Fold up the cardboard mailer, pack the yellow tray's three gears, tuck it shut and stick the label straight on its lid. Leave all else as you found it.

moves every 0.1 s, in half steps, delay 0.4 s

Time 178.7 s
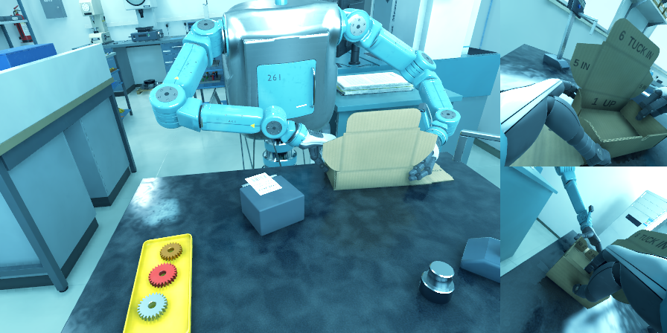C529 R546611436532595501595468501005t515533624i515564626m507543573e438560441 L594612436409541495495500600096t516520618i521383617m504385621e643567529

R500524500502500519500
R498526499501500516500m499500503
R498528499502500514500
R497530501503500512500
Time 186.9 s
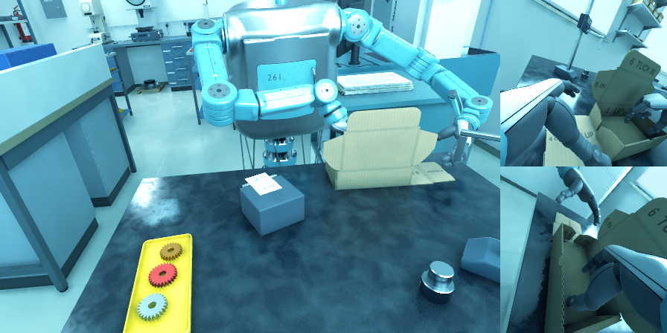C529 R564612439500600500582501443037t515511624i516583626m507544574e472561439 L615602437410543499500503600096t515525615i521381615m504380617e645563528

Ri500502500
hold
R495524502
Rt501501501i501503501
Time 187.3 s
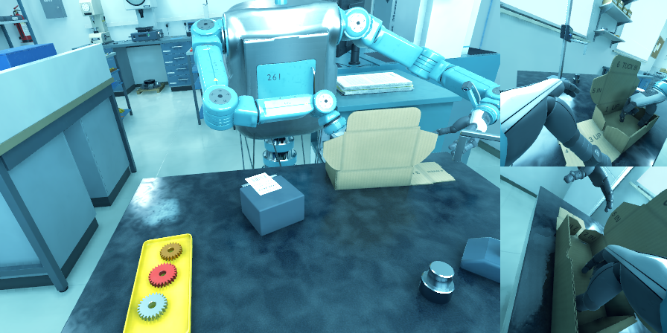C529 R564617439501600500582499443037t515510624i515581625m507544574e472563441 L621597437417555509520515597096t515526615i521381615m504380617e646562521

Lt500499501i499501502m500507502
Lt501495504i497506505m500533501
Ri501504500 Lt501491506i495511507m501565481
Rt501501500 Lt501488507i496512507m502565461
Li497509504m501542459
Ri501504500 Lt499494503m501514477
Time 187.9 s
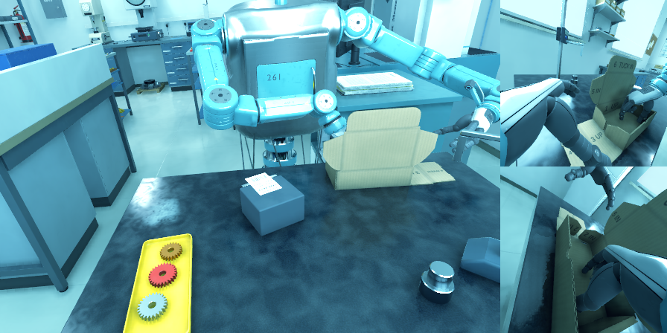C529 R564617439501600500582499443037t515510624i515581625m507544574e472563441 L622596437418556510523517596096t515525615i521381616m504381617e646562520

Lt499498501m501503493
Lm500501495
Ri501505500 L501502498498502499500t500495502i500503501m500501496
Ri501505501 L502506496492512494500t500490501i500509500
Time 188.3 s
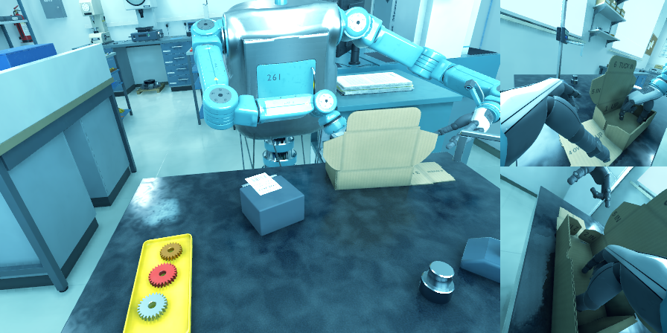C529 R564617439500600500582500443037t515511625i515582625m507544574e472563440 L622596437418556510523517596081t516516622i516391623m505449592e646562520

L502512496485522486500t500489501i500512500
L503514495482528482500t500488500i500510497
L502514496482528482500i500510489
L502514496482528482500i501512483
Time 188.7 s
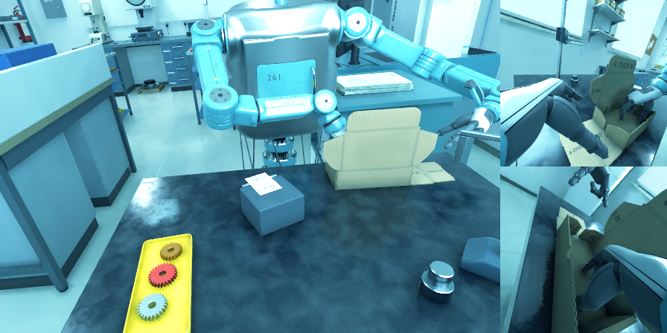C529 R564618439500600500582500443037t515511624i515582625m507544574e472563440 L622596437418556510523517596069t515512623i515398625m506456575e646562520

Ri501506500 L502516496482528482500t500499497i501510485
L502514496482528482500t500495494i500503493
L502514496482528482500t500489486i500503498
Ri501506500 L502514496482526482500t500489484
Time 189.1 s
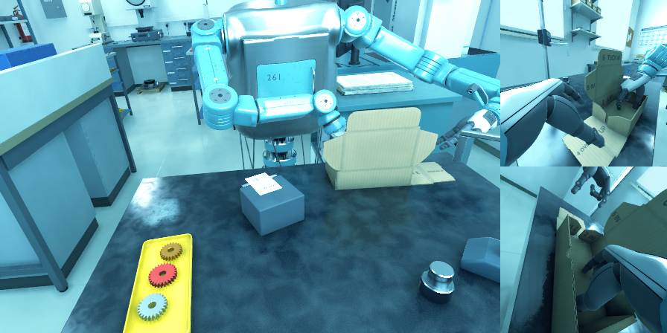C529 R564617439501600500582499443037t515511624i515582626m507544574e472563440 L622599436427567516542525587047t516497626i515413622m506456575e644564513

L502516496482526482500t500491487
L501516498484528483500t500498500i501504498m500500499
Ri501507500 L501514498484528483500t500502500i500500499
L501514498482528482500t500498498i500501500
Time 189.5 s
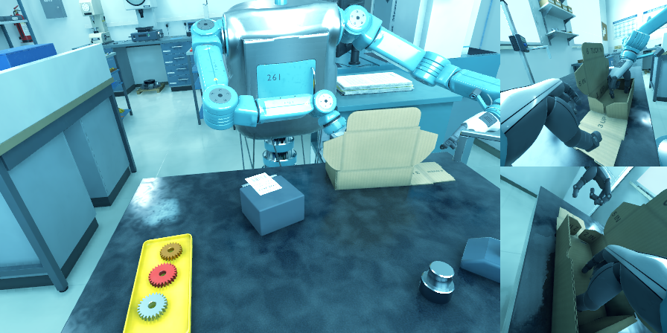C529 R564617439501600500582499443037t515511624i515582625m507544574e472563440 L623602436441578520563529572036t516491619i516423608m506456575e642564506

L501514498482528482500t500492495i500504499m500500499
L499514497482528482500t501487495i501509498m500500497
L499516497482526482500t500500499i499498500m500500501
L501516498482526482500i499495502
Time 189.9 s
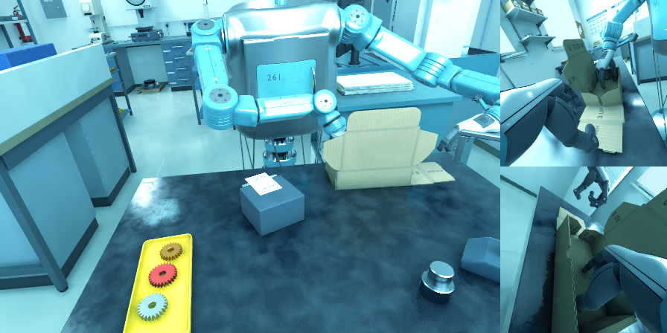C529 R564617439501600500582499443037t515511624i515582625m507544574e472563440 L623605436455587520579529554027t516484610i517427607m506456574e641564501

L502516501482528482500
L502516501481528484500t500503501
L500516500481526484500i500499500
L500520500485524486500
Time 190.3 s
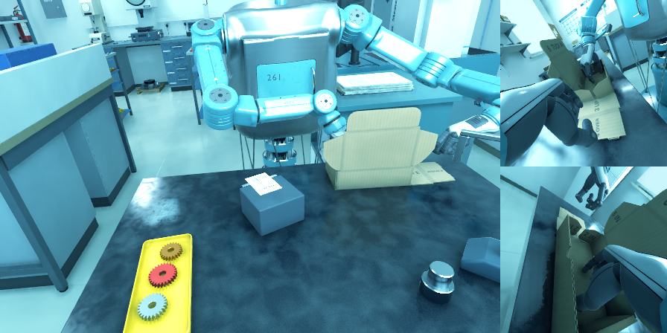C529 R564617439501600500582499443037t515511624i515583625m507544574e472563440 L624609436471595514592523532016t516475605i517431606m506456572e640563500

Rt502500501 L501526498488520488500e502498501
L501540498493512492500
L503546499
L502534501
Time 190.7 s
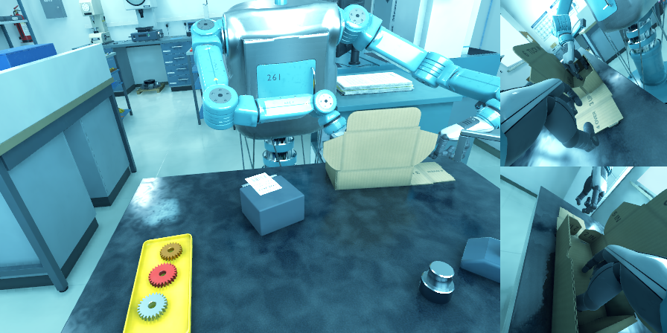C529 R564617439501600500582500443037t515511624i515583625m507544574e472563440 L624612436485599505598514510025t516481606i516425608m506456574e641563500

Ri500505500 L501514498
Rt501499500i500502500
Rt501503500i500495500m500500499
Rt500508499i500491500m500500497
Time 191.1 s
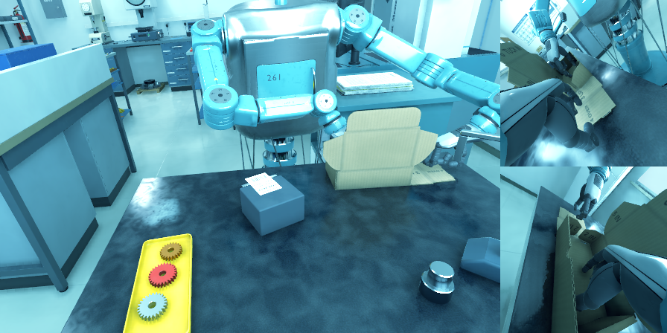C529 R564617439500600500582500443037t515511625i516584625m507544574e472563440 L624619436491600500600509500025t516481607i516425608m506456574e640564499

Rt501509499i501490499 L498508499
Rt501508500i501492500m500500497 L498514499
Rt501507500i501494500m500500497 L494514499
Rt501505500i500497500m500500497 L492506498
Rt501504500i500498500m500500497 L491504500
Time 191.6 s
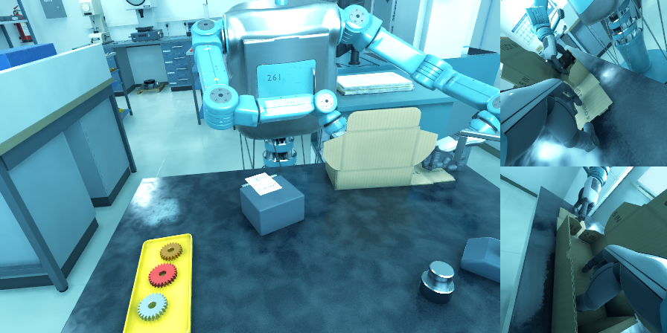C529 R565617439500600500582500443038t514510624i515583625m507544573e472563440 L624621436491600500600509500025t516481607i516425608m506456574e639565499

Rt501503500i500499500m500500499 L491504500
Rm500500501 L494502499
Rt501502500i500500501m500500502 L496498498
Rm500500503 L496492498
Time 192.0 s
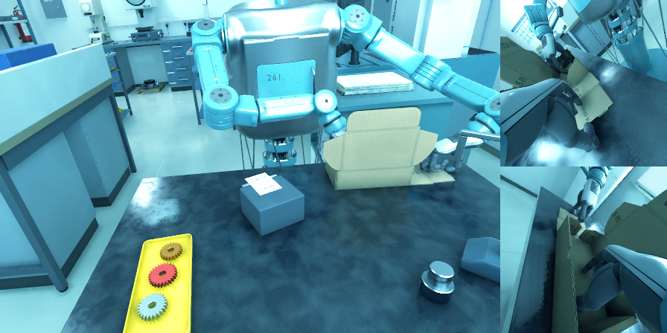C529 R565618439501600500582500443037t514510624i515581625m507544569e472563440 L623622436492600500600508500025t516481606i516425608m506456574e639566499

Ri500501500 L494482499
Rt501502500m500500502 L489472499499500506500t500499499
L485464499500500513500
Rm500500501 L477460498501500521500t500497498
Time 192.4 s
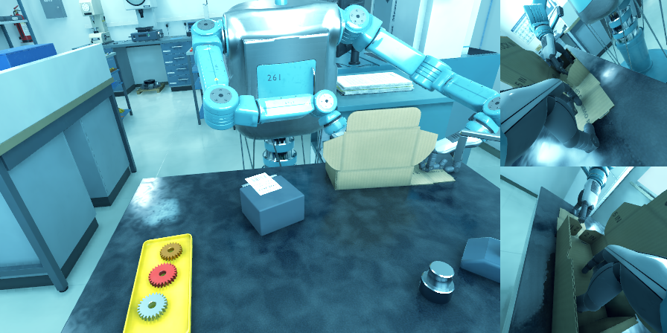C529 R565618439501600500582499443037t514510624i515581625m507544570e472563440 L622622436492600500600508500026t516482607i516425608m506456574e639566500

Rm500500501 L470460499500500522500
L462468500500500527500t500496498
L462478500499500529500t500497498
L461492499501502530500
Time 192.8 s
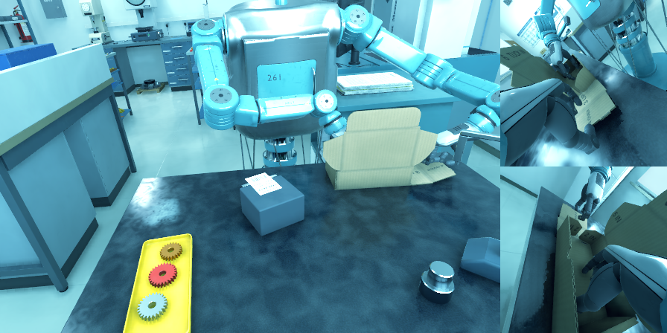C529 R565618439501600500582500443037t514510624i515581625m507544572e472563440 L621615436486599500599514500028t516484608i516425608m506456574e640565501

Rm500500501 L470500499502502523500t501499500
Rt501501501 L516506499500500500500t501500500
L563514499501500476500
L565534498501500465500
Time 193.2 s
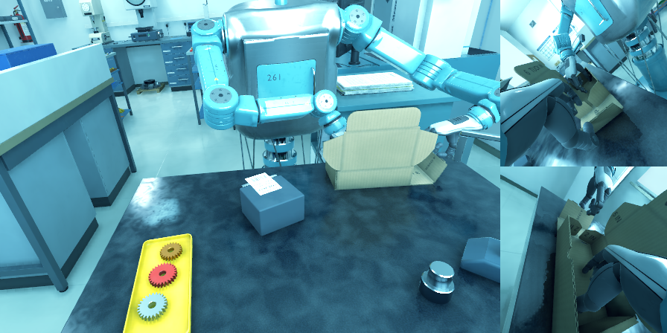C529 R565618439501600500582500443037t514510624i515581624m507544573e472563440 L613608436468595499595532500024t516480605i516425608m506456574e640565501

L543554499500500464500t500501500
L519558498500500478500t499501501
L503550499500500491500
L486532498t499501501
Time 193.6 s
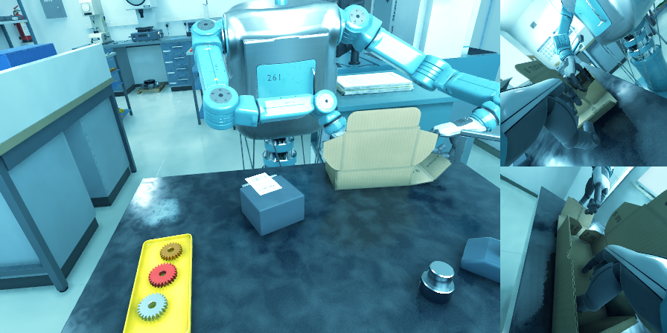C529 R565618439500600500582500443037t514510624i515581625m507544573e472563440 L619610436473596500596527500024t517480605i516425608m506456574e639566499

L476512499
L471500499e503500508
L472494498
L475474497
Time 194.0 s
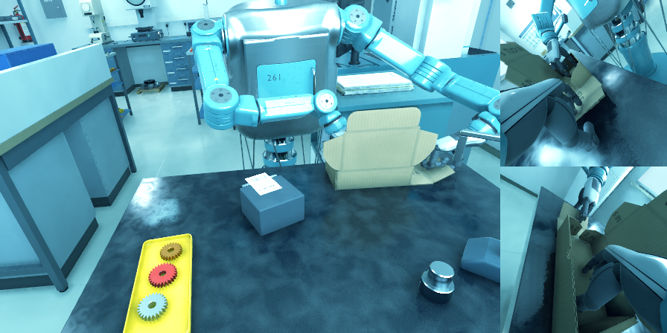C529 R565618439500600500582500443037t514510624i515581625m507544573e472563440 L622622436486599500599514500025t516481606i516425608m506456574e638566499

L477452498
L470440499500500504500
L458438500500500509500
L449446500500500513500
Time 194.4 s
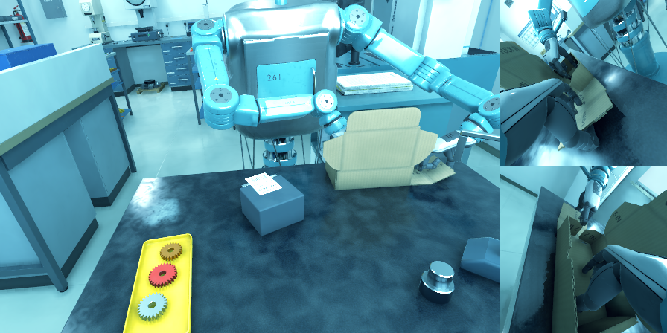C529 R565618439500600500582500443037t514510624i515581625m507544573e472563440 L616621436487599500599513500026t516481607i516425608m506456574e638567500

L444456497500500518500
L441468498501500525500
L441476498499500529500
L445486498499500529500t500499499
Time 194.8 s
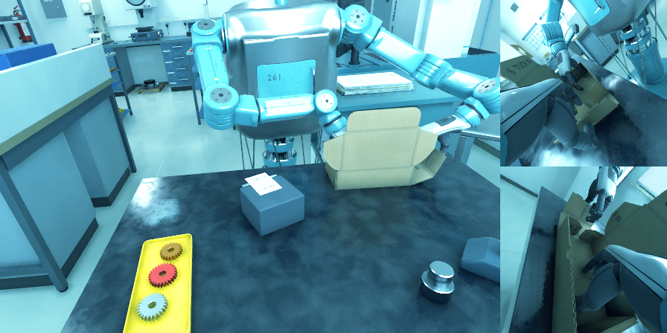C529 R565618439500600500582500443037t514510624i515581625m507544573e472563440 L609608436483599500599517500026t516482607i516425608m506456574e640565502

L445498498501500530500t500498499
L450508498502500528500t500497499
L458518500502500523500m501503496
L476520499502500514500t500497499m501504495
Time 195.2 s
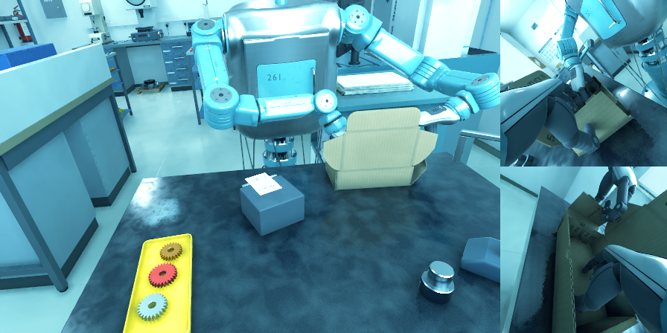C529 R565618439500600500582500443037t514510624i515581625m507544573e472563440 L598601436469595499595531500028t517483607i516425608m506455576e639567502

Lm500502498
R494524499
Lm500499501
L505502498
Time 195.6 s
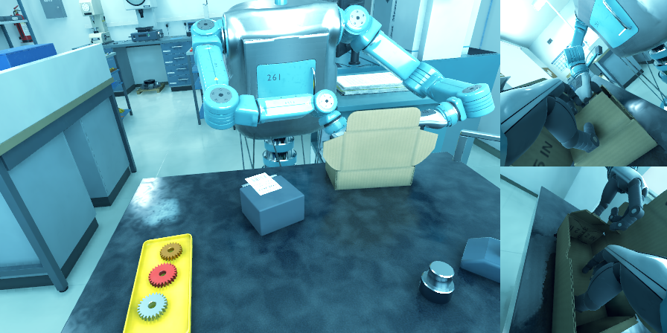C529 R565618439500600501582500443037t514510624i515581625m507544573e472563440 L586600436452588500588548500026t516481606i516425608m506456575e635572502

L540498499500500491500t500500501e518478500
L578494500501500480500t500501501
L596506500501498479500
L594522499501498479500
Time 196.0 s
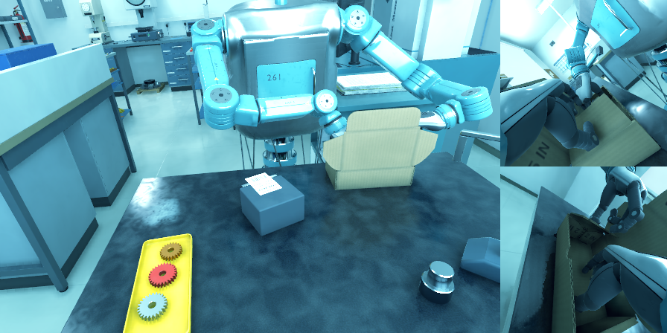C529 R565618439500600500582500443037t514510624i515581625m507544573e472563440 L586600436450587500587550500024t517480606i516425608m506457574e635573502

L594530499501500480500t500501500
L596530500500500482500m499501501
L598524500501500485500
L598516500502500486500
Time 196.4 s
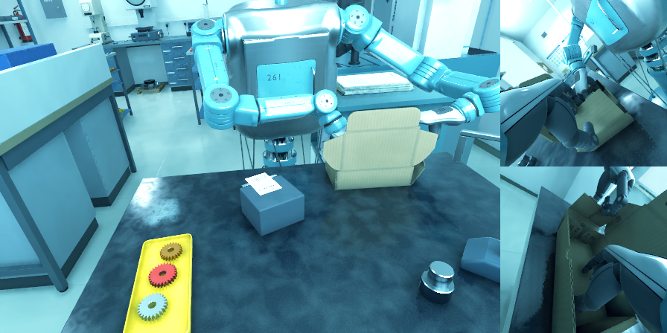C529 R565618439500600500582500443037t514510624i515581625m507544573e472563440 L602600436462592499592538501025t516480606i516425608m507456574e639567502

L598512499502500487500
L592512498501500489500
L558508499500502491500
hold
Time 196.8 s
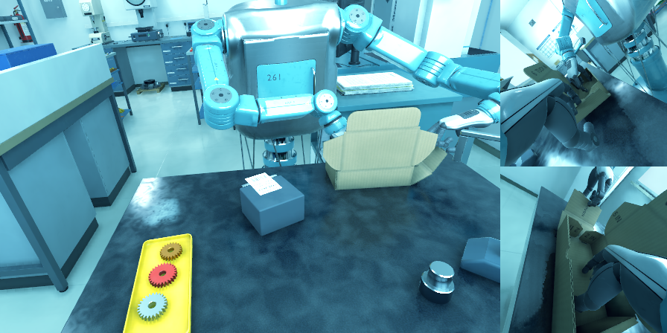C529 R565618439500600500582500443037t514510624i515581625m507544573e472563440 L623605436473596500596527501025t517481606i516425608m506457575e641563500

L504502497
hold
hold
hold
